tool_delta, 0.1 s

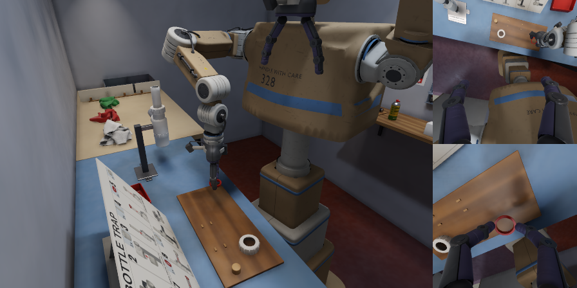R -20 509 723, 0 100 0, 9 0 100, 35, tips 0 -26 146, 0 26 146. L 162 120 622, 0 100 0, -63 0 78, 126, tips 0 75 146, 0 -74 147. Base. Camera 592, -1 46 89, 100 3 0

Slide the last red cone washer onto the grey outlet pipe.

R500500500500500500485t500508498i500488497 L500500500 B484451500
